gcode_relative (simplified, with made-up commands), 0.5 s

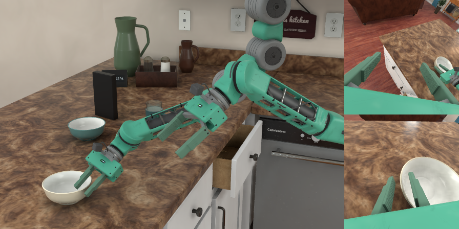R 669 -275 55, 82 20 -54, 42 -85 32, 34. L 538 74 319, 80 -8 -60, -10 -100 0, 104. Base. Camera 1081 1043 798, -46 -82 -34, -87 49 -1

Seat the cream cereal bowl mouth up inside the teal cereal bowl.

T1 G91 G1 X0.0 Y0.0 Z0.0 A0.0 B0.0 C0.0 S0.4
